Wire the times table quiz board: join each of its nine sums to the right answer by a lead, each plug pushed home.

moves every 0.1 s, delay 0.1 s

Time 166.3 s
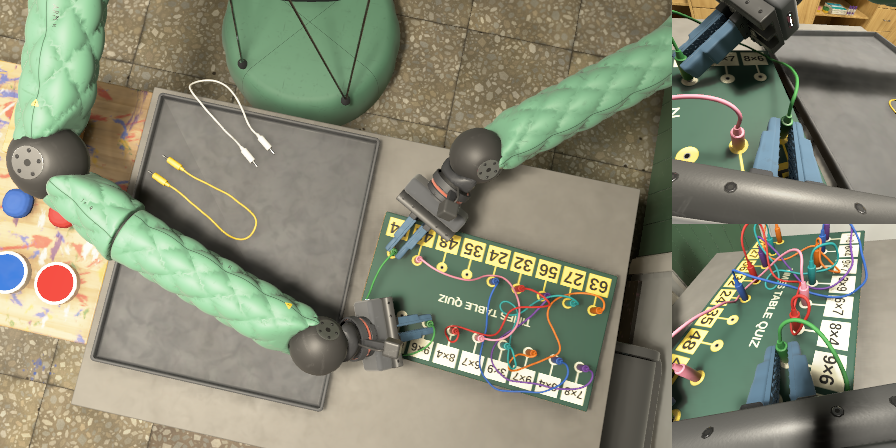C583 R537768241584553514516500401011e386733304 L521768271443548433424500565011e657719374

R499510501 L499509501
R499508500 L499508501
hold
L500506501
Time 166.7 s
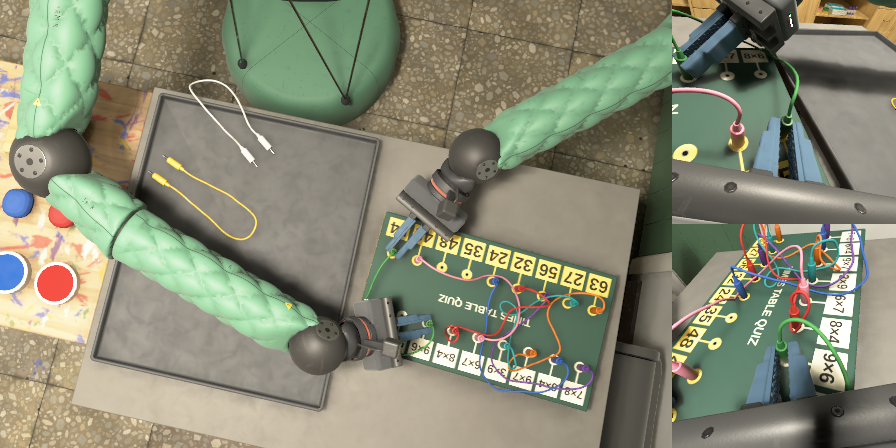C583 R537769241584552514516500401011e386734305 L521770271443548433424500565011e657721374

R499507501
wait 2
R499504501500500501500 L499503501501500499500
R499501500 L499501501500500500500
R499500501500500501500 L499500501
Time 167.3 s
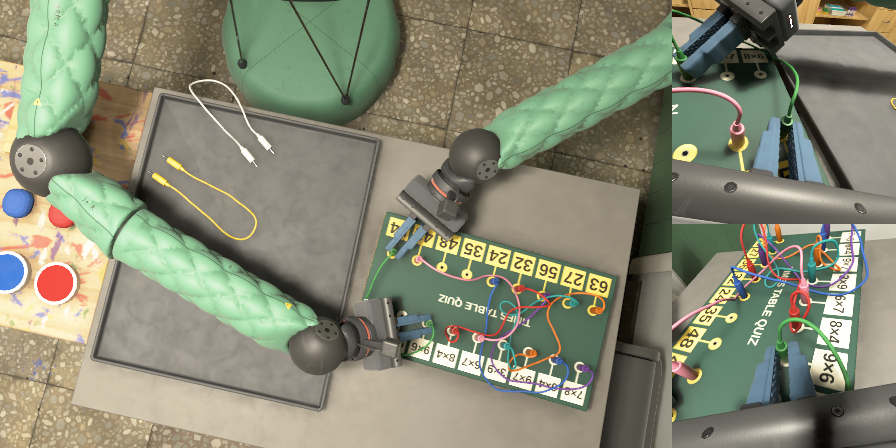C583 R537769241584552514516500401011e386735305 L521770271443547433424500565011e657721374

R499499501499500500515 L499499501500500500516
hold
hold
R500497502
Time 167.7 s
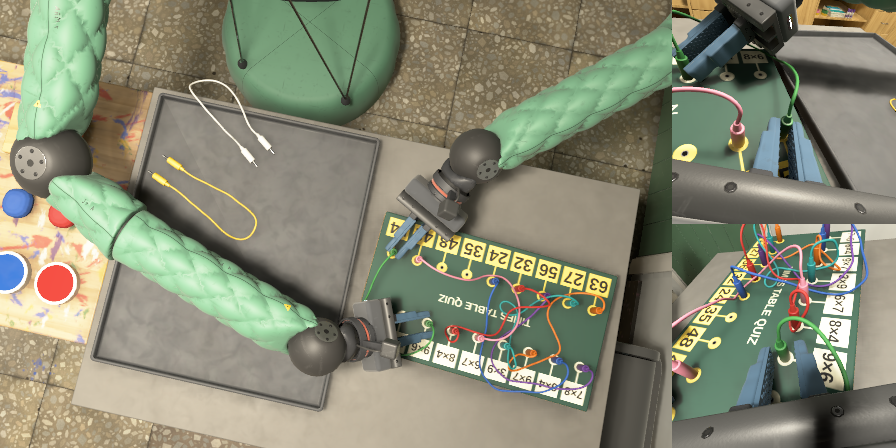C583 R536769241584552514517500401026e386735305 L521770271442547433424500565014e657721375

R499496502 L499497502
R496495501 L501496504
R492494500 L504494507
R484489498 L509490513
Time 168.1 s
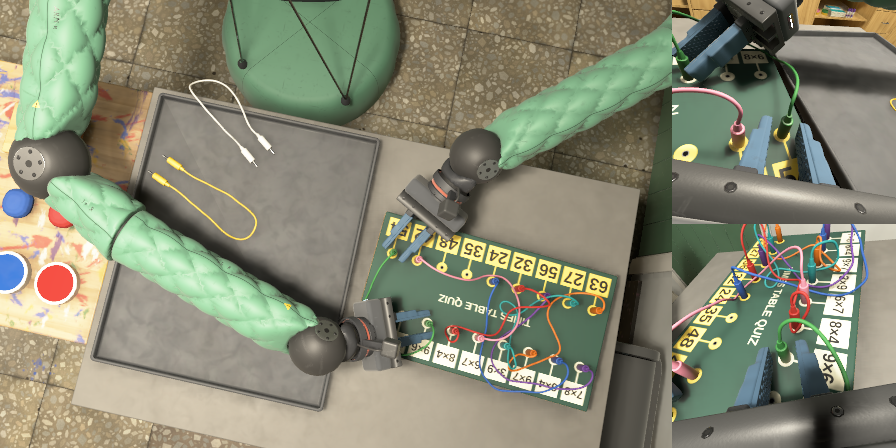C583 R536769241584552514517500401026e385734305 L522769271442547433424500565027e658721375

R477483497e489492501 L514485518
R477475498 L514478518
R482468499 L511470515e509479514
R489459500 L506459509e506476507
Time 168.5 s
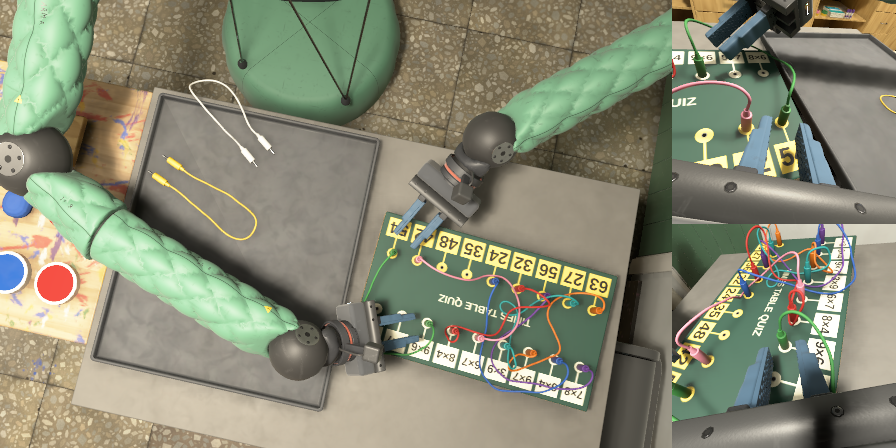C583 R529762239584552514516499401026e379730306 L527764277443547433424500565027e662716383

R493451501500500501500 L502451503501498499500
R489447504500502504500 L499446500505495496500
R479448507499504508500 L498447500509491493500
R464458512499506513500 L496456499515486490500e487477464
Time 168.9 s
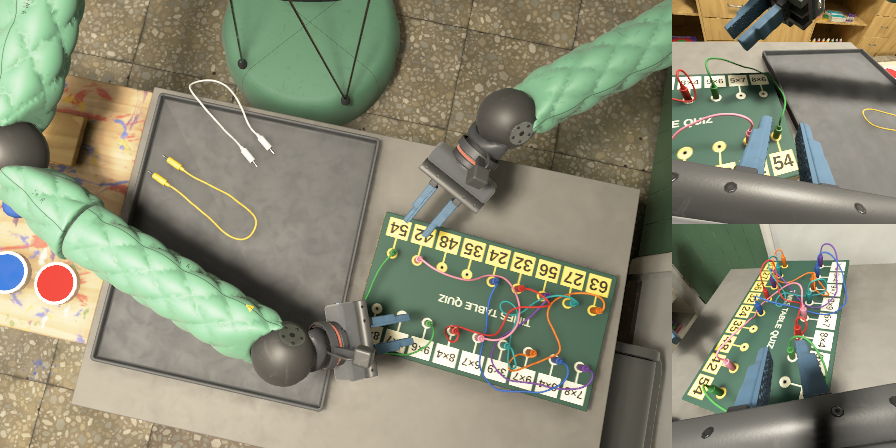C583 R525744239583554513515500401026e374719305 L529745279446550432422500562027e664707385

R452474517499508516500 L496472500519482488500e479477452
R444487518499509518500 L496484501523480487500
R442495519499509520500e467454516 L494494507525478488500
R442499519500509521500e472456516 L486499521526478490500
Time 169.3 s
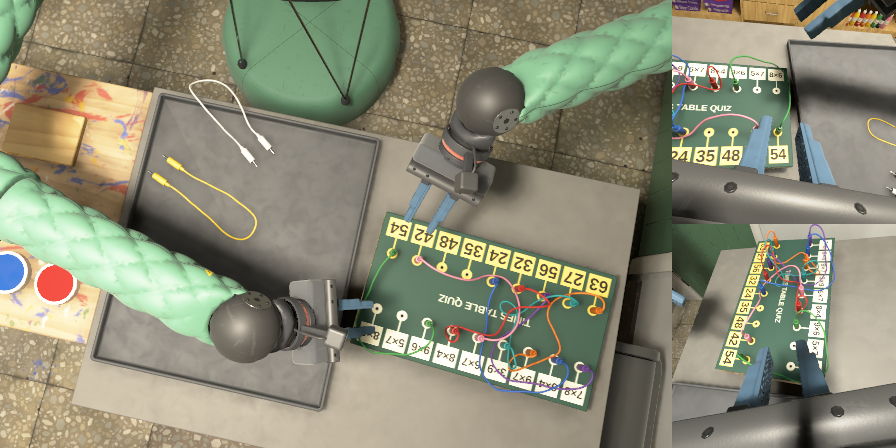C583 R507732245571570503504500400026e359697308 L528732279470573438410499543027e657697369

R443500520501509520500e476463516 L477501536527478491500
R444500523502509519500e477468517 L465501546527478494500
R444500526503509519500e480471517 L456502548527478496500
R445500530503509520500e482472517 L449502542528478498500
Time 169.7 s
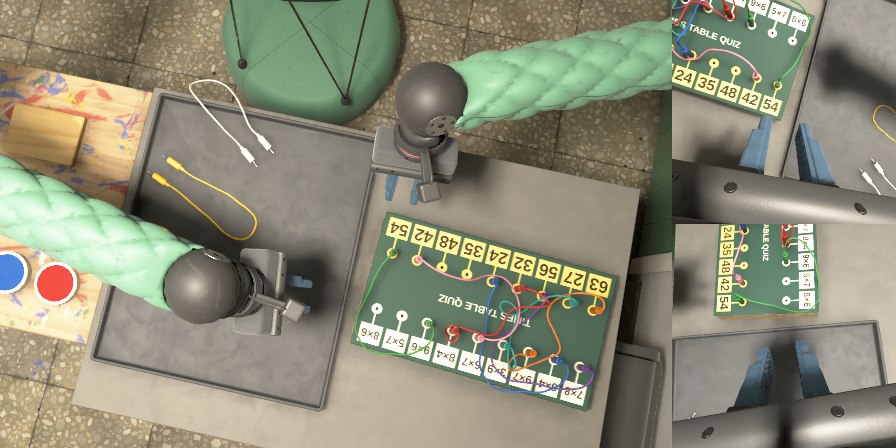C583 R483733253548587495491500400026e345680317 L519732291494594465401499512027e642689347

R445501533504509521500e484473517 L445502534529478500500
R446501536505509520500 L442503524528478503500
R448501538505509520500 L442504515527478506500
R449501543506509520500 L445510505527478508500
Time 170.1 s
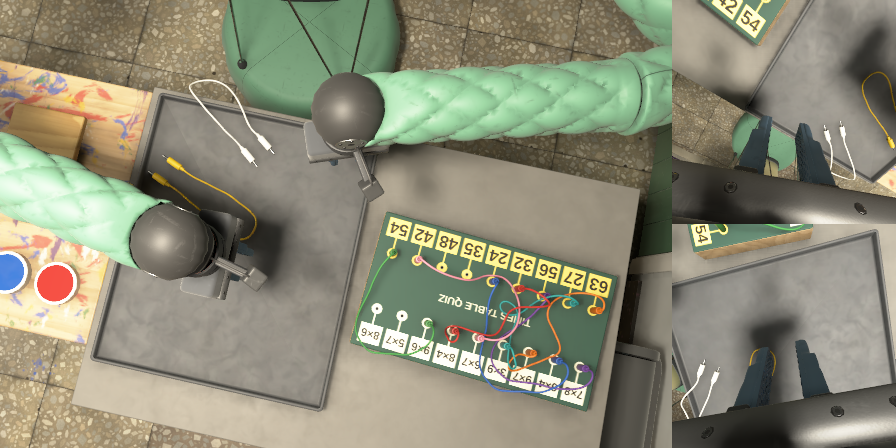C583 R460733265522597495477500403026e336668326 L498733305499600503402500481027e621688326

R450500546507509519500e486484517 L454518497526478509500
R450501549508509519500e487485517 L468532495523480511500
R451502549508509519500e488488516 L484542496518483511500
R454507548509509519500 L496544499512488508500
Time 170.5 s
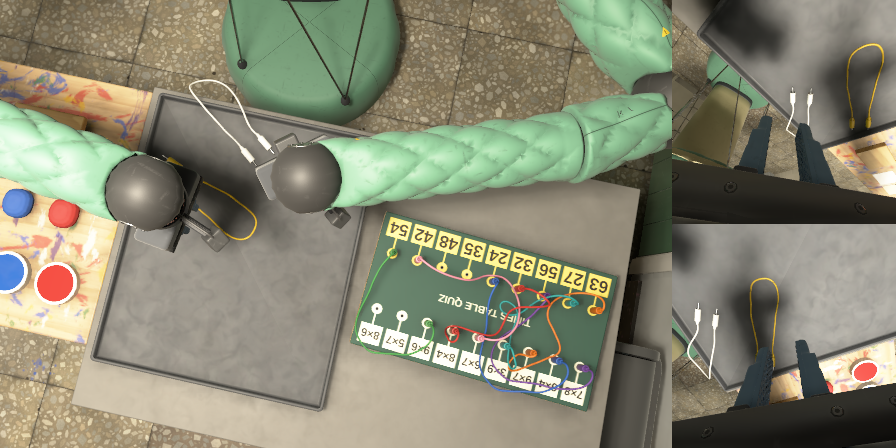C583 R438734283495600502464500407026e328660335 L478741305481592535412500452027e610701318

R455513547509509519500 L500539500507493505500
R461527539510509518500 L500526500503497502500
R472540527510509517500e510512485 L499512500
R484551515510508515500e521517473 L500505500
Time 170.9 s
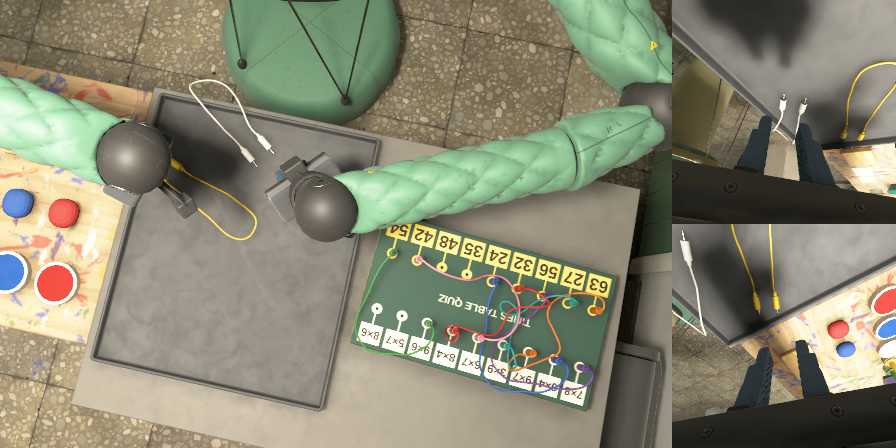C583 R419740301471595515452499412026e322659341 L477756305469585543418500442027e613714321

R494554507509506513500e525521468
R500549503506504508500e522525472
R502538501502502504500e515522480
R501525502e508516488
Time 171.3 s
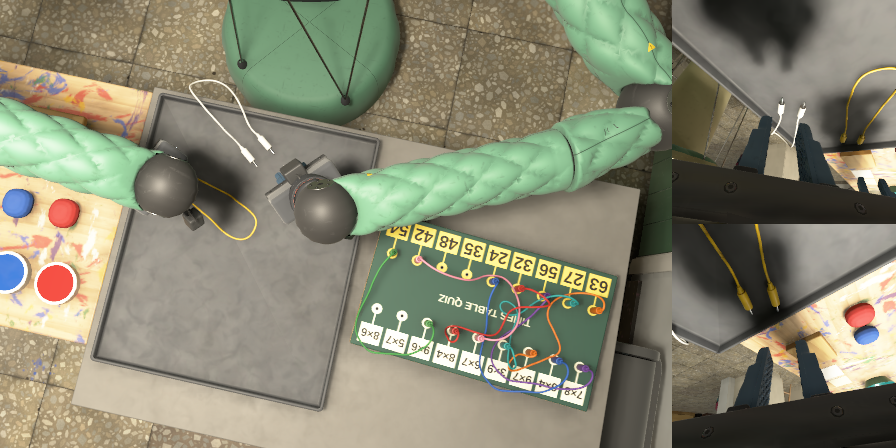C583 R415761305457586529444500417026e329666332 L477758304469585543418500442027e613714321

R500512502500500500500e507511492
R500504501
hold
hold
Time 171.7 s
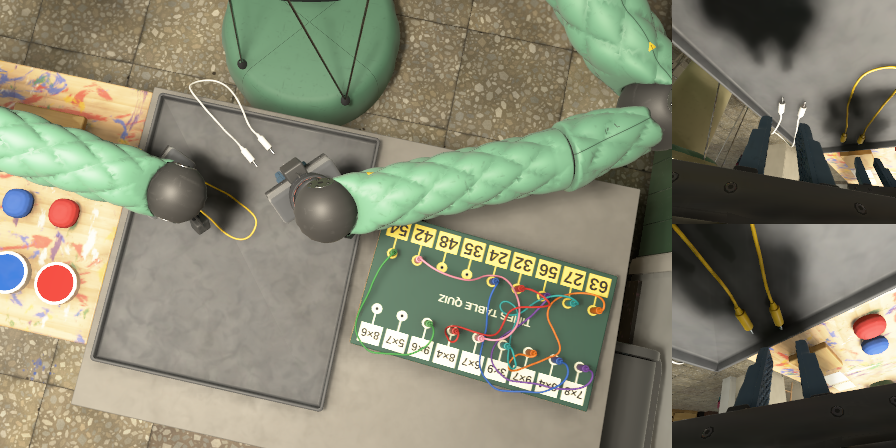C583 R415769305456585530444500417026e331670329 L477758304470585543418500442027e613714321

hold
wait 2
R502498501
L501499501
hold
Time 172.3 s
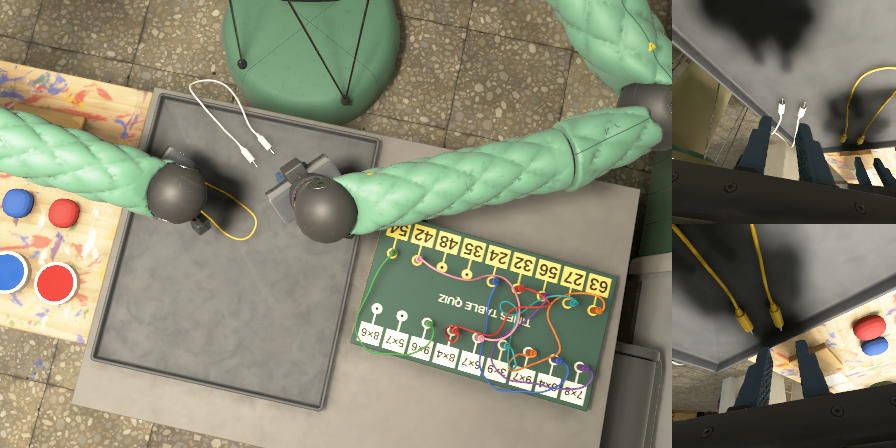C583 R415769305457585530444500417026e331670329 L477758304469585543418500442027e613714321

R501499502
hold
hold
R501501501
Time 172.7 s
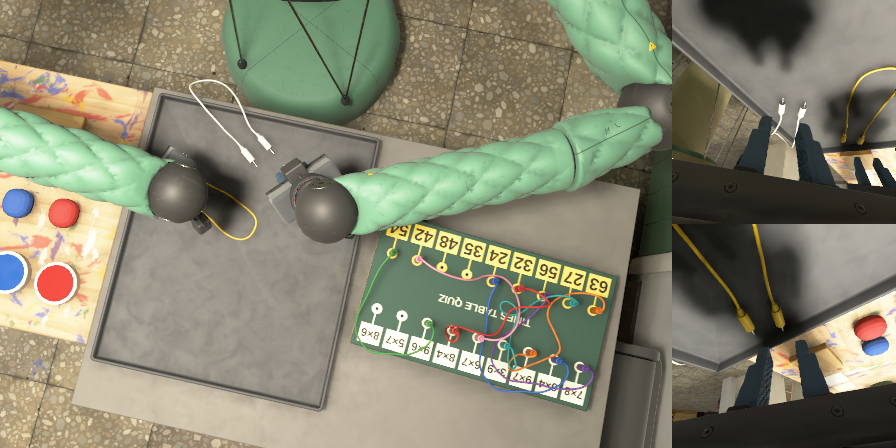C583 R415769305457585530444500417026e331670329 L477758304469585543418500442027e613714321

R501504502500500501500
R501512502
R501519502
R500524501
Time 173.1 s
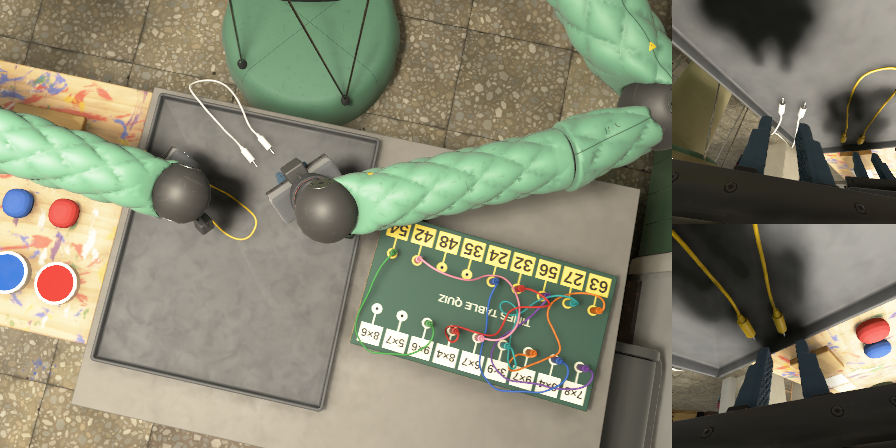C583 R416773305456585530444500417026e332672328 L477758304469585543418500442027e613714321

R500522501
R500515501
R500508501e505505495
hold
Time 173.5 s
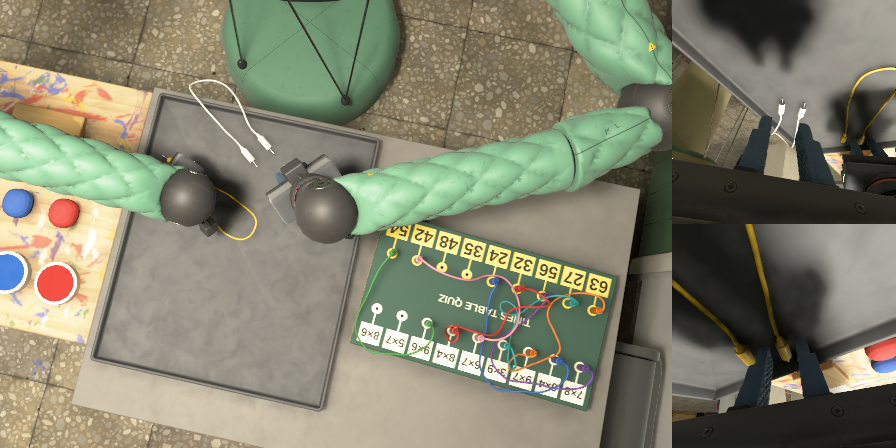C583 R416781305456584530444500417026e333677326 L477758304470585543418500442027e613714321

hold
hold
R500500501500500500475
hold
hold
